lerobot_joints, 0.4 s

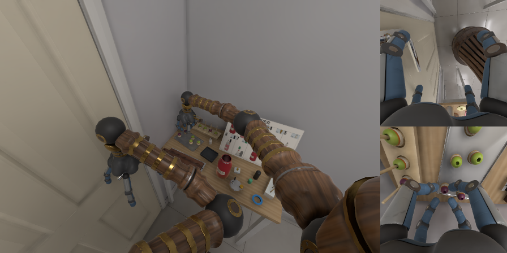R joints 17 74 -89 48 76 -74 -62, 902 -133 55, 10 4 -99, -9 100 3, 40, tips 0 -30 179, 30 0 179, 0 30 179, -30 0 179. L joints 105 -63 -99 137 -76 -115 33, 471 160 221, 0 0 -100, 0 -100 0, 195, tips 0 110 179, 110 0 179, 0 -110 179, -110 0 179. Torso joints 410. Base. Camera 120 -18 810, 72 -14 -68, -19 -98 0
{"right_j1.pos": 16.8, "right_j2.pos": 74.5, "right_j3.pos": -89.3, "right_j4.pos": 48.3, "right_j5.pos": 76.3, "right_j6.pos": -74.2, "right_j7.pos": -62.2, "right_grip.pos": 21, "right_thumb_x.pos": 0.0, "right_thumb_y.pos": -30.2, "right_thumb_z.pos": 178.6, "right_index_x.pos": 29.7, "right_index_y.pos": 0.0, "right_index_z.pos": 178.9, "right_middle_x.pos": 0.0, "right_middle_y.pos": 29.6, "right_middle_z.pos": 178.8, "right_ring_x.pos": -29.6, "right_ring_y.pos": 0.0, "right_ring_z.pos": 178.8, "left_j1.pos": 105.4, "left_j2.pos": -63.1, "left_j3.pos": -98.5, "left_j4.pos": 136.9, "left_j5.pos": -76.3, "left_j6.pos": -114.8, "left_j7.pos": 32.8, "left_grip.pos": 100, "left_thumb_x.pos": 0.0, "left_thumb_y.pos": 109.8, "left_thumb_z.pos": 178.8, "left_index_x.pos": 109.8, "left_index_y.pos": 0.0, "left_index_z.pos": 178.8, "left_middle_x.pos": 0.0, "left_middle_y.pos": -109.8, "left_middle_z.pos": 178.8, "left_ring_x.pos": -109.8, "left_ring_y.pos": 0.0, "left_ring_z.pos": 178.8, "t1.pos": 410.4, "forward.pos": 0.0, "left.pos": 0.0, "turn_left.pos": 0.0}

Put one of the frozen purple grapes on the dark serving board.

{"right_j1.pos": 16.1, "right_j2.pos": 74.0, "right_j3.pos": -89.1, "right_j4.pos": 47.1, "right_j5.pos": 76.1, "right_j6.pos": -73.7, "right_j7.pos": -62.7, "right_grip.pos": 18, "right_thumb_x.pos": 0.0, "right_thumb_y.pos": -25.2, "right_thumb_z.pos": 178.6, "right_index_x.pos": 24.7, "right_index_y.pos": 0.0, "right_index_z.pos": 178.9, "right_middle_x.pos": 0.0, "right_middle_y.pos": 24.6, "right_middle_z.pos": 178.8, "right_ring_x.pos": -24.6, "right_ring_y.pos": 0.0, "right_ring_z.pos": 178.8, "left_j1.pos": 105.4, "left_j2.pos": -63.1, "left_j3.pos": -98.5, "left_j4.pos": 136.9, "left_j5.pos": -76.3, "left_j6.pos": -114.8, "left_j7.pos": 32.8, "left_grip.pos": 100, "left_thumb_x.pos": 0.0, "left_thumb_y.pos": 109.8, "left_thumb_z.pos": 178.8, "left_index_x.pos": 109.8, "left_index_y.pos": 0.0, "left_index_z.pos": 178.8, "left_middle_x.pos": 0.0, "left_middle_y.pos": -109.8, "left_middle_z.pos": 178.8, "left_ring_x.pos": -109.8, "left_ring_y.pos": 0.0, "left_ring_z.pos": 178.8, "t1.pos": 410.3, "forward.pos": -0.1, "left.pos": -0.1, "turn_left.pos": 0.0}
